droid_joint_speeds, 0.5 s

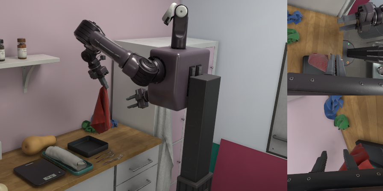R joints 52 55 -112 135 61 -55 -31, 440 -105 1137, 86 20 -47, -51 29 -81, 41. L joints 124 25 -128 92 -43 52 -99, 493 41 1252, -24 -41 -88, -97 2 26, 2. Torso joints 933. Base. Camera -760 1257 1708, 60 -75 -27, -77 -64 6

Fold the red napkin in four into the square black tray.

[0.00, 0.00, 0.00, 0.00, 0.00, 0.00, 0.00, 0.63, 0.00, 0.00, 0.00, 0.00, 0.00, -0.01, -0.01, 0.97, 0.000, 0.000, 0.000, 0.000]
